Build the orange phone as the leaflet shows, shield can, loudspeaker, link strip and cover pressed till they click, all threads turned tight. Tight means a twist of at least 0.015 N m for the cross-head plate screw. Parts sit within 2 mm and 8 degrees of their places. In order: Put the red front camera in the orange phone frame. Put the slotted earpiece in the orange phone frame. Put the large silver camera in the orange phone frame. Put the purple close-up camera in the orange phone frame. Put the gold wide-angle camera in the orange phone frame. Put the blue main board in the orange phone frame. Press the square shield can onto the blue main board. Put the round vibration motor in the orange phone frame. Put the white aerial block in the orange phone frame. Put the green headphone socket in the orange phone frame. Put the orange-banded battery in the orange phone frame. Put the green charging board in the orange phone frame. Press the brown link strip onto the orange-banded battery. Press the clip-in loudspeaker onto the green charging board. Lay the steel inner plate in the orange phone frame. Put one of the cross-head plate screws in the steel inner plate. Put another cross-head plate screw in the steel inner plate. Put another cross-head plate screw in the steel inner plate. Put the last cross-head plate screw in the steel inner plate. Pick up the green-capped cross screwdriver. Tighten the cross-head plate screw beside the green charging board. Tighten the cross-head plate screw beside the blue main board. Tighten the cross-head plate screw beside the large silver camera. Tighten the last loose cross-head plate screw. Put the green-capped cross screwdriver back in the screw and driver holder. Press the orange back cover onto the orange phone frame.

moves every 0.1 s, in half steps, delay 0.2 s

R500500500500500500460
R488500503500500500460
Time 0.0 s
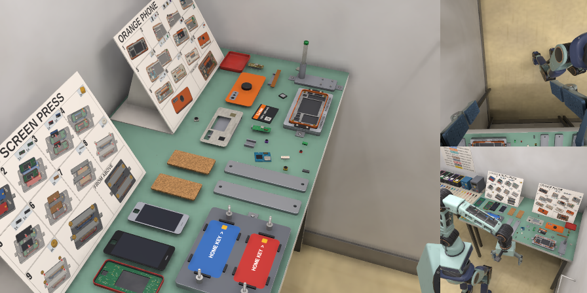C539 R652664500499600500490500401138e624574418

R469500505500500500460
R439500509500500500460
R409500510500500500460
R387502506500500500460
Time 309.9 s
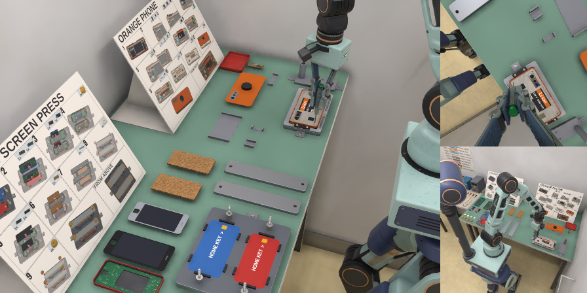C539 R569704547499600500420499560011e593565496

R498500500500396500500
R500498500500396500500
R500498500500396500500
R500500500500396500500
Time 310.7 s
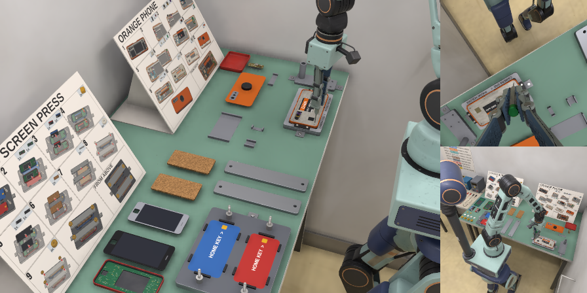C539 R568703547499600500451499413011e600565501

R500510500500540500500
R500504500500584500500
R500502498500602500500
R500502498500604500500
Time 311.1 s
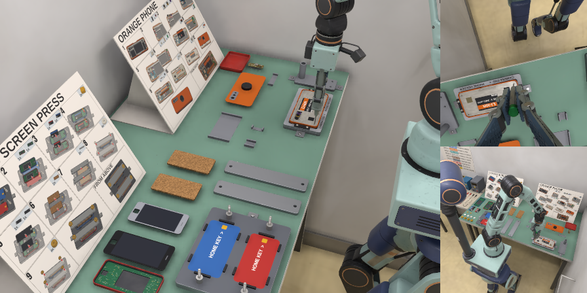C539 R568705547499600500462499407011e600566502

R500502500500606500500
R502502500498606500500
R502504500498606500500
R500502500500604500500
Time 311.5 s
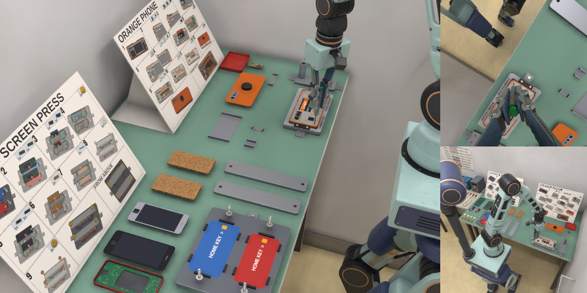C539 R568705547499600500408499461011e596566499

R500502500500606500500
R500502500500602500500e487504491
R500504500500604500500
R500504500500604500500
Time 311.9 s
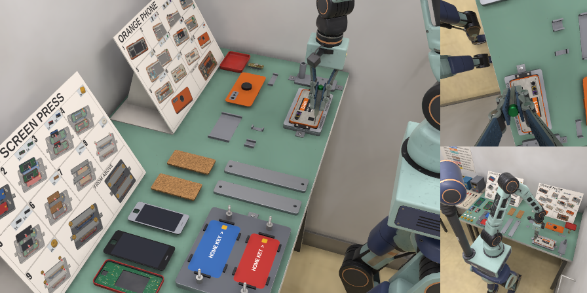C539 R569705547499600500408499539011e592566497

R500504500500606500500
R500504500500606500500
R500504500500604500500
R500504500500598500500
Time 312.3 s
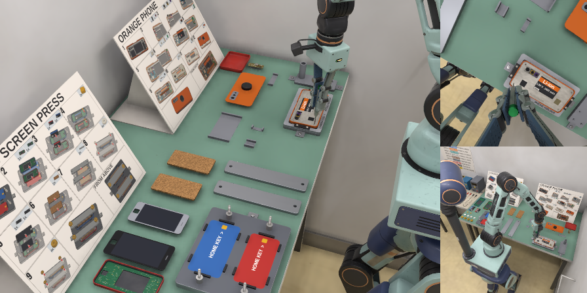C539 R569705547499600500464500593011e588567494

R500504500500560500500
R500504500500522498500
hold
hold
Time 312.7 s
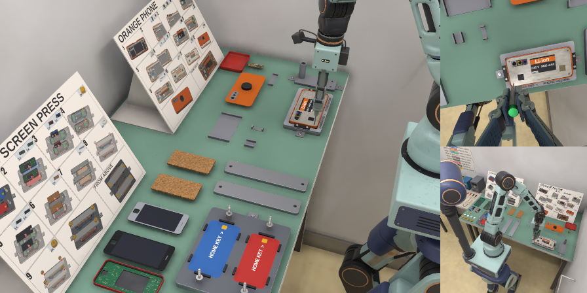C539 R569705547499600500528501596011e584568492

R500498500
R500492500502490500500
R500492500502454500500
R500496500500416500500
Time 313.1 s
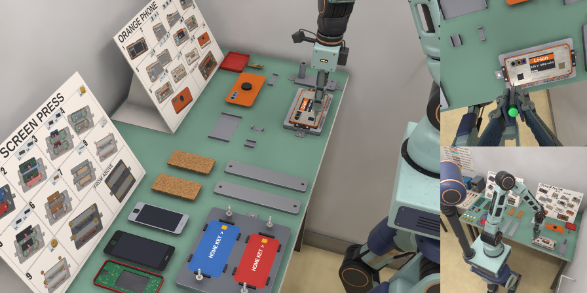C539 R569705547499600500531501595011e584568491

R500498502500398500500
R500498502500396500500
R500500500500396500500
R498500502500396500500
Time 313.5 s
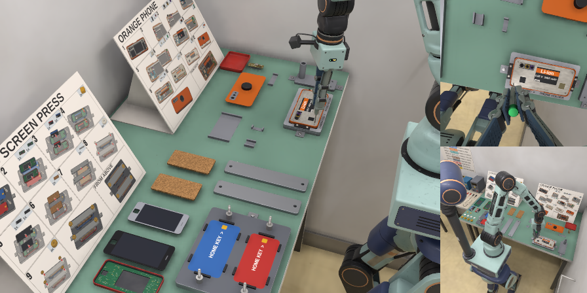C539 R569704547499600500478500597011e588567493

R498498502500396500500
R500498500500394500500
R500500498500394500500
R500500500500396500500
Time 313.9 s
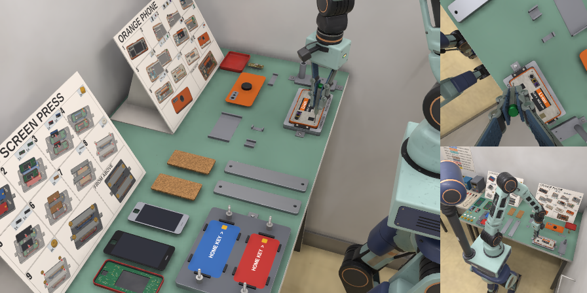C539 R569704547499600500415499553011e592566495

R500500500500394500500
R500498500500394500500
R498498500500394500500
R498500500500396500500
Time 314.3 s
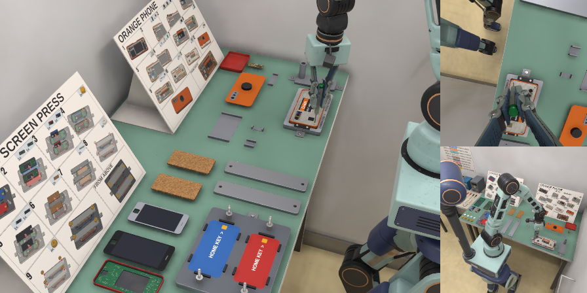C539 R569704547499600500403499476011e596565498

R500500500500396500500
R500500500500402500500
R500498500500438500500
R500500500500480500500
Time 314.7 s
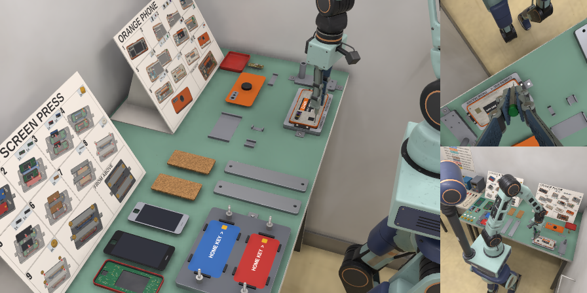C539 R568704547499600500449499414011e599565500

hold
hold
hold
R500500498
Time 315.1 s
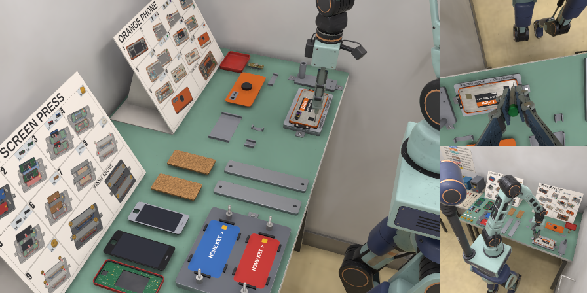C539 R568703547499600500475499403011e600565501

hold
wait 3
R500500500502500500500
hold
hold
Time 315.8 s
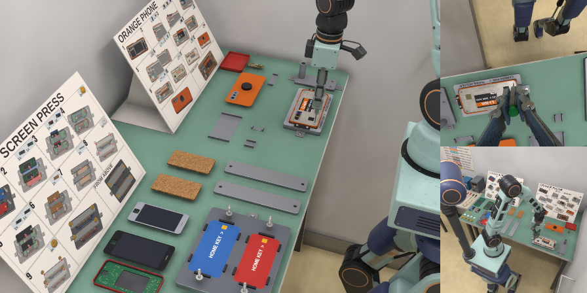C539 R568703547499600500475499403011e600565501

hold
R500502500
R500506500
R500508500
R500508500500506500500
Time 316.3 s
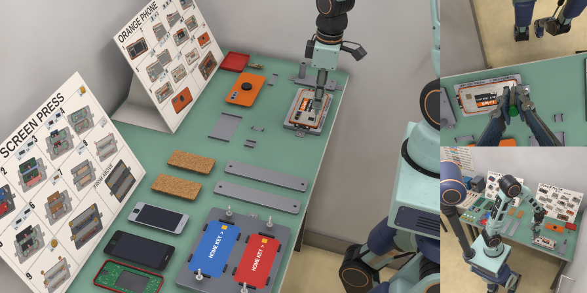C539 R568704546499600500475500403011e600565500

R500506500500536500500
R502502500500568500500
R502502500500584500500
R502504500500584500500
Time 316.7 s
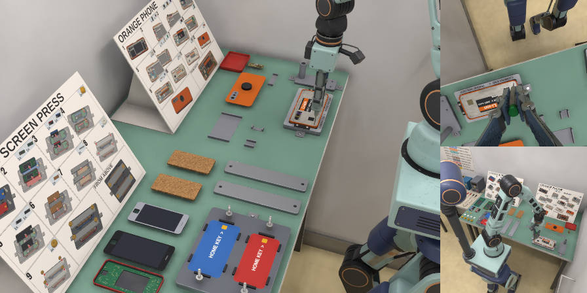C539 R568705547499600500464500407011e599566501

R502504500500584500500
R500504500500586500500
R500504500500588500500
R502504500500580500500
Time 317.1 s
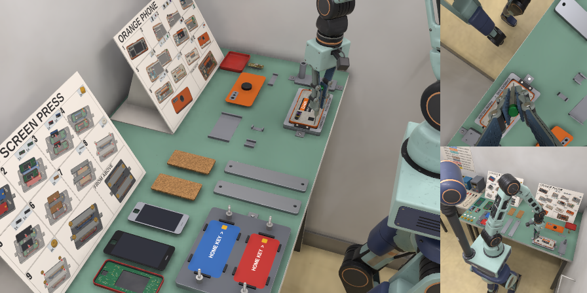C539 R568705547499600501416499446011e596566499

R502504500500550500500
R500504500500516500500
hold
hold
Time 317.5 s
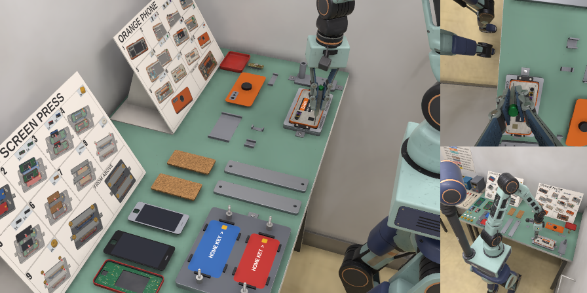C539 R569705547499600501400499499011e594566497

R500500500
R500496500
hold
hold
R500498500
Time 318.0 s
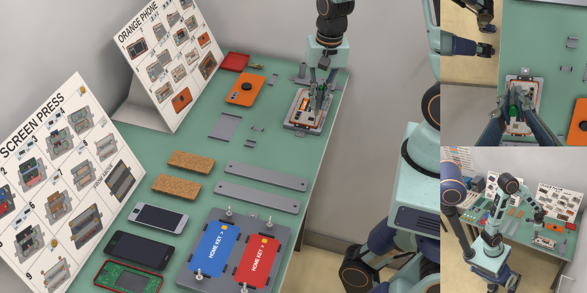C539 R569705547499600501400499499011e594566497

hold
hold
hold
R500500500498500500500
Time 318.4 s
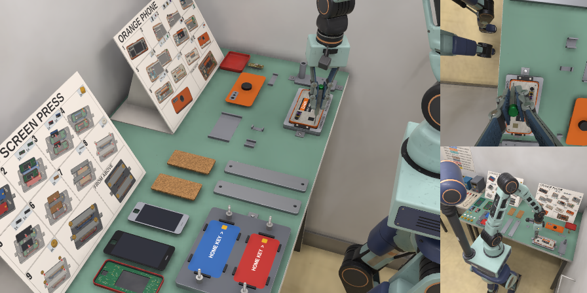C539 R569704547499600501400499498011e594566497

hold
hold
R500502500
R502504500
R502506500
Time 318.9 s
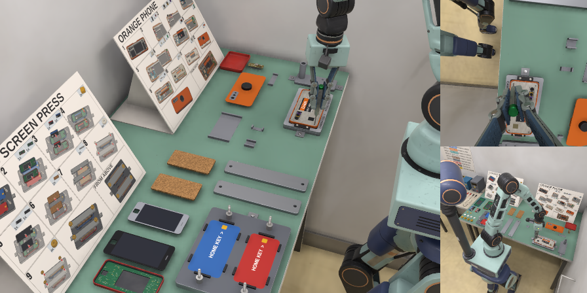C539 R569704547499600500400499498011e594566497

R500506500500508500500
R500504500500546500500
R500506500500586500500
R500506500500602500500
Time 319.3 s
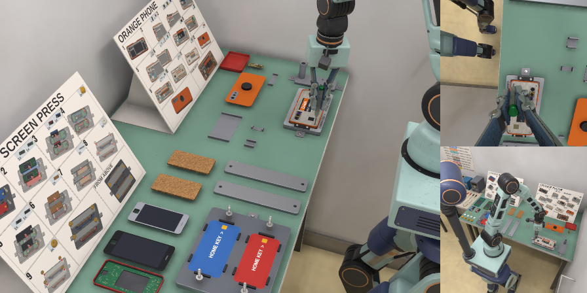C539 R569705547499600500400499499011e593566497

R498506500500606500500
R498506500500610500500e481504492
R500506500500600500500
R500506500500564502500
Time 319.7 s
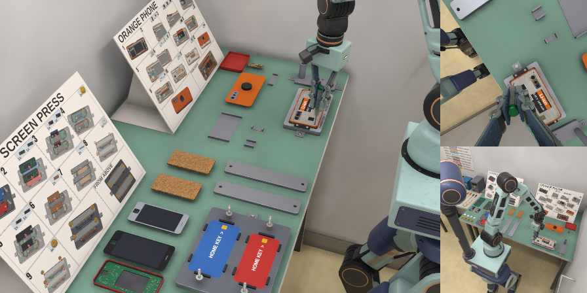C539 R569705547499600500425499566011e589567495

hold
R500506500500504498500
hold
hold
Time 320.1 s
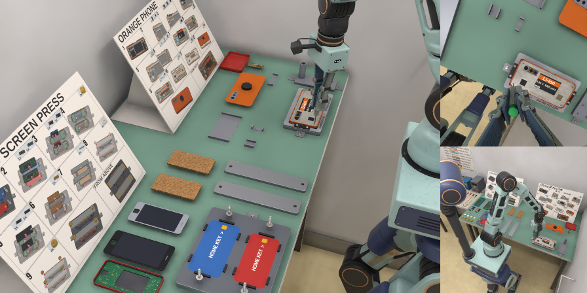C539 R569705547499600500465499594011e587567494

R500500500
R500496500
hold
hold
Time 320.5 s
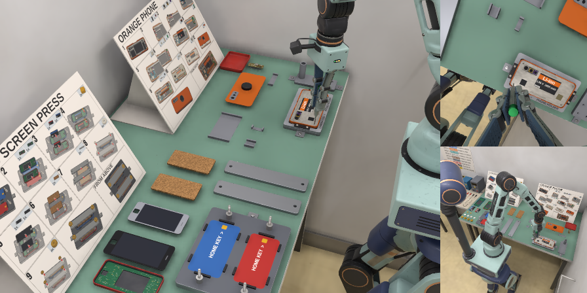C539 R569705547499600500465500594011e587567494

R500498500
hold
hold
R500498500
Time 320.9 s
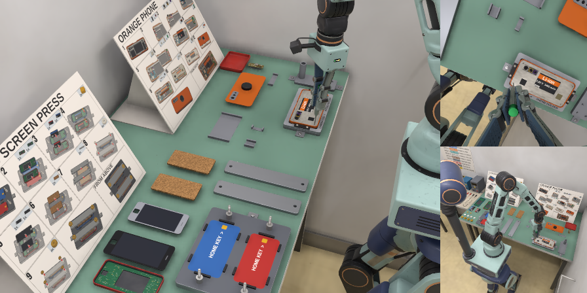C539 R569705547499600500465499594011e588567493

R500496500500492500500
R500498500500456500500
R498500500500416500500
R498500502500398500500
R500498502500394500500
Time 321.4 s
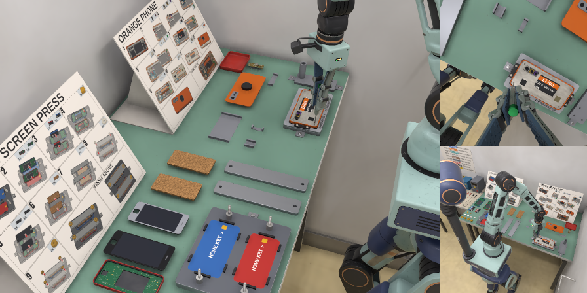C539 R569704546499600500452499588011e589566493

R500498500500396500500
R498498500500398500500
R498500500500396500500
R498500500500396500500
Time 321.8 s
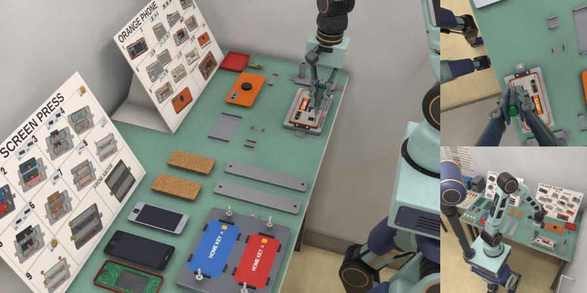C539 R569704547499600500404499528011e593566496

R500500500500394500500
R500498500500396500500
R498498500500396500500
R498500500500396500500
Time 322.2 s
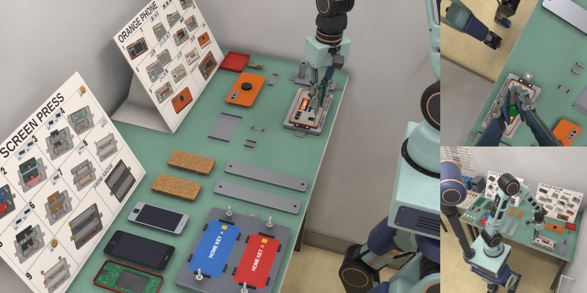C539 R568704547499600500413499451011e597565498

R498500500500396500500
R500500498500396500500
R500500498500396500500
R500498498502404500500
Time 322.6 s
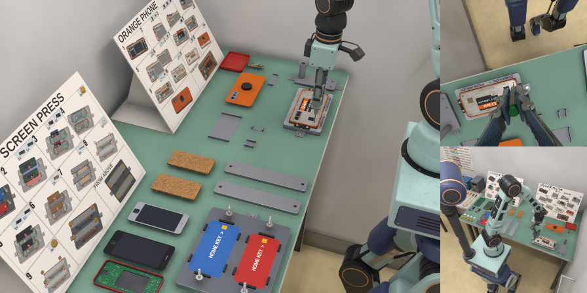C539 R568704547499600500475499403011e600565501

R500498500502440500500
R500500500500480500500
hold
hold
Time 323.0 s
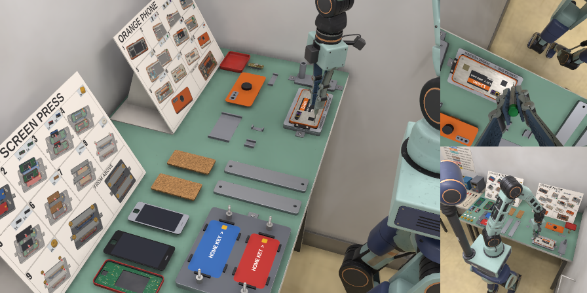C539 R568703546499600500539501408011e603565502

R502500500
R502500500502500498500
hold
hold
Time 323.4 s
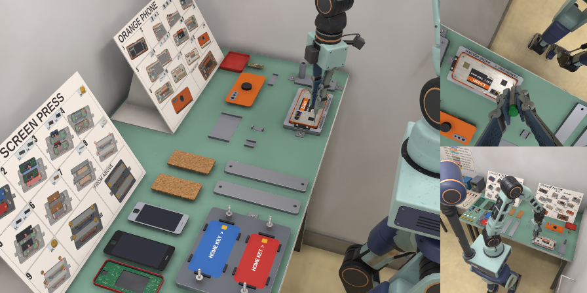C539 R568703546499600500540500408011e603565502

R500502500
R500506500
R500508500
R500508500500508500500
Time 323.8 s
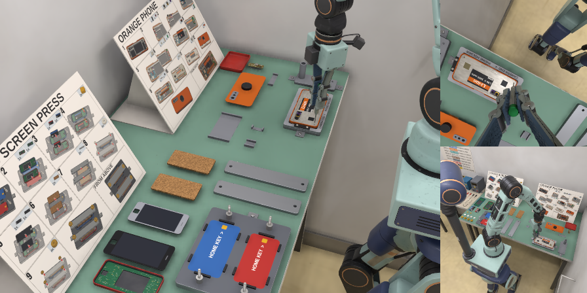C539 R568704546500600501540501408011e602565502

R500506500500544500500
R500502500500584500500
R500502500500604502500
R500502500502608502500
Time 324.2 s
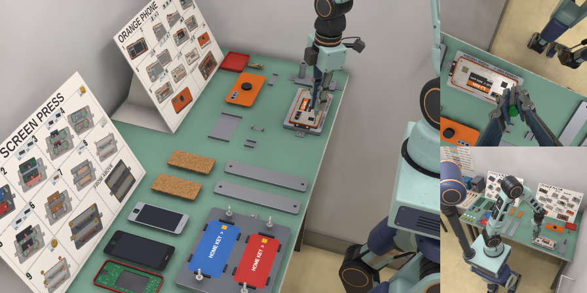C539 R568705547500600501526501404011e601566503

R502504500500606500500
R502502502500600500500
R502502502500560500500
R500502500500522500500
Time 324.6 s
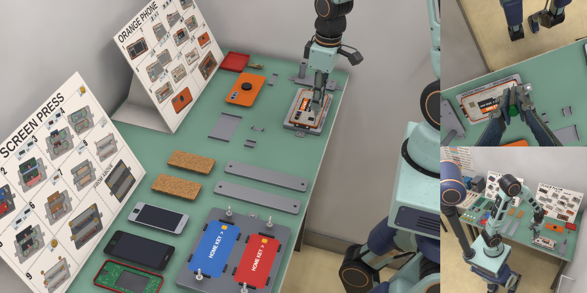C539 R568705546500600501449501414011e597566500

hold
hold
R502498500
R502496500
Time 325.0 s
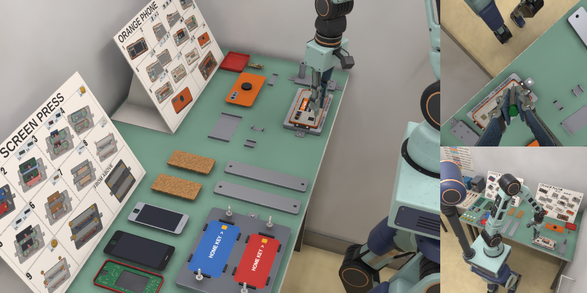C539 R568705547499600501427500431011e596566499

hold
R500496500
hold
hold
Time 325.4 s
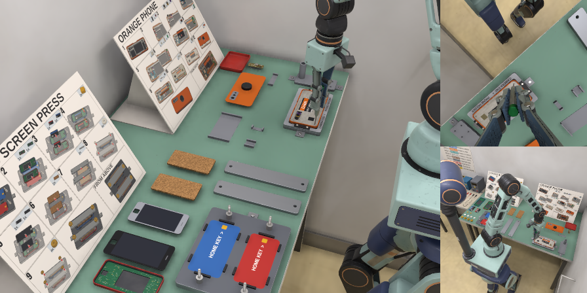C539 R569705547499600501428500431011e597566499

R500498500502500500500
hold
hold
hold
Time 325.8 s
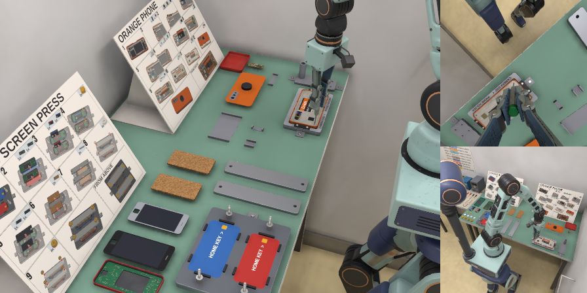C539 R568704547500600501428501431011e597565499

R498500500
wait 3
R500502500
R500504500
R500506500
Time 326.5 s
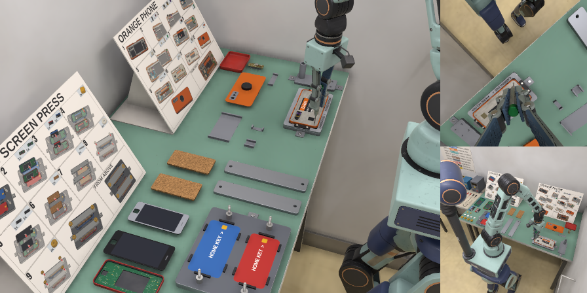C539 R568704547500600502428501431011e597565498

R500506500500508500500
R500506500500546500500
R500506500500586502500
R502506500500604502500
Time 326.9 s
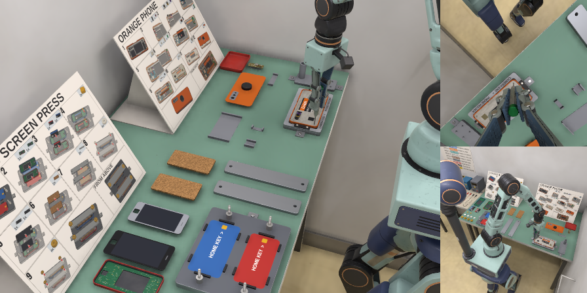C539 R568705547500600502423501436011e596566499

R502506500500606502500
R502508500500608502500
R502508500500600500500
R500508500500562500500
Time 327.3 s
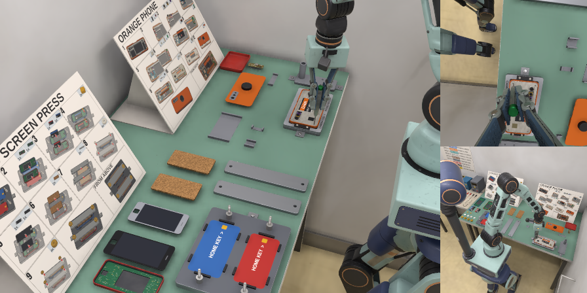C539 R568705547499600502400499508011e593566497

R500508498500522500500
hold
hold
R500502500
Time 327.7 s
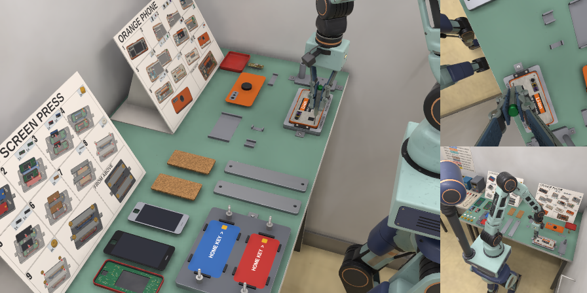C539 R568705547499600502410499544011e590566495

R500496500
hold
R500496500500500500500
hold
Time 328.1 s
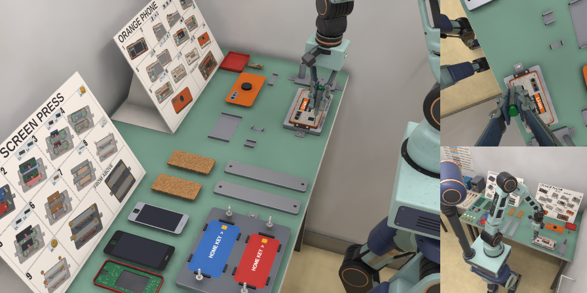C539 R569705547500600501410499544011e590566495

hold
R500500500498500500500
R500500502496500500500
hold
hold
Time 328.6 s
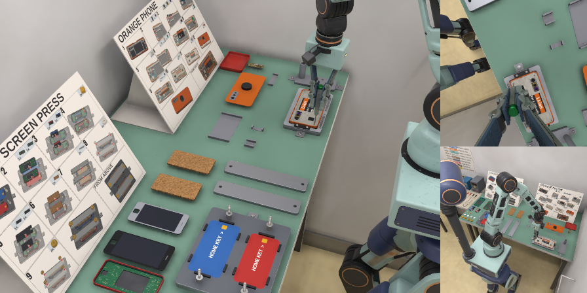C539 R569704547500600501410499545011e590566495

R500500498
hold
hold
hold
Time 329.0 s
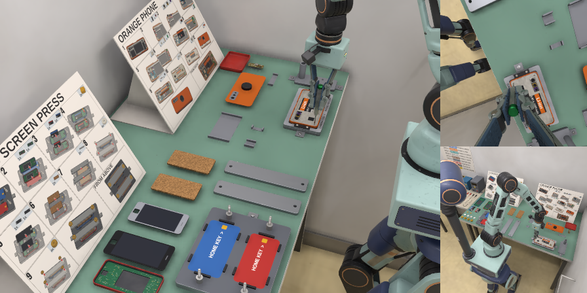C539 R568704547500600500410500545011e590566495

R500500500498500500500
hold
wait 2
R500500500502500500500
hold
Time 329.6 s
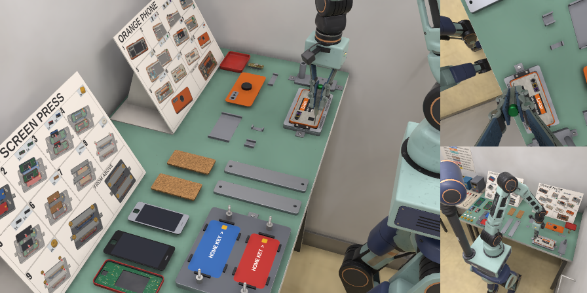C539 R568704547500600499410500545011e590567496

hold
R500502500
R500504500
R500506500
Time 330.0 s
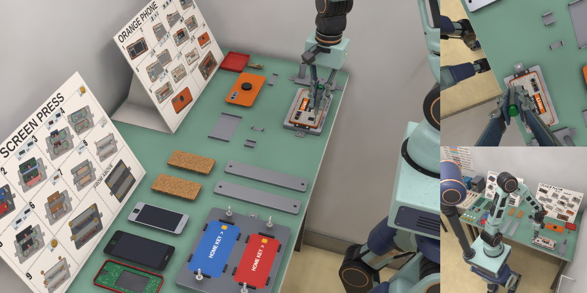C539 R568705547500600500410500545011e590566495

R500506500500508500500
R500506500500546500500
R500506500500586500500
R500506500502602500500
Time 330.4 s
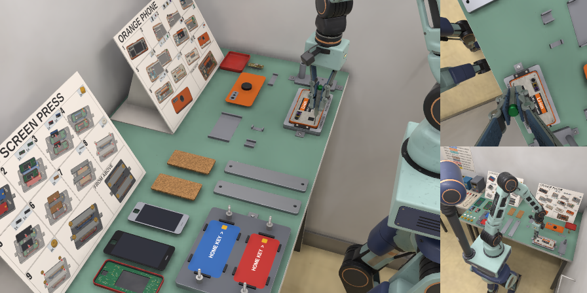C539 R569705547500600500414500551011e589567496

R500506500502606500500
R500506500500610500500
R498506500500602500500
R498506500500564498500
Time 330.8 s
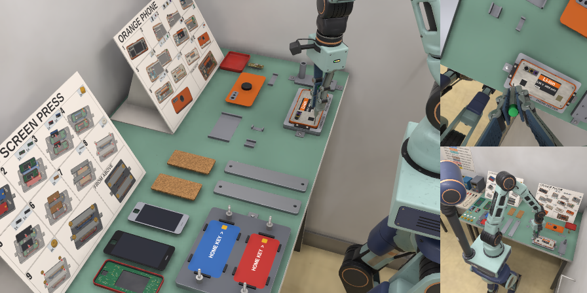C539 R569705547500600500463500593011e585568493

hold
hold
R500506500502502502500
hold
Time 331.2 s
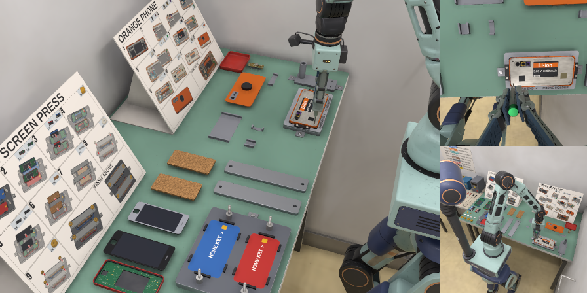C539 R569706547500600499511501599011e581569491

R500506502500500500500
R498506502
hold
R500504500
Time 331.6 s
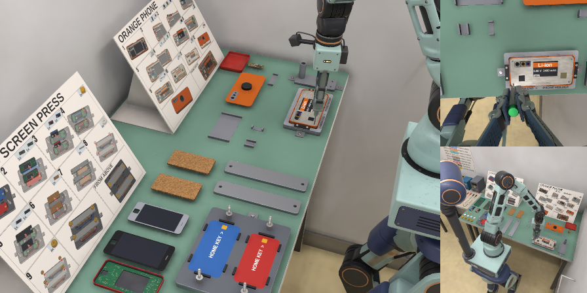C539 R569706547500600499511501599011e581569491

R500500500
R500496500
hold
hold
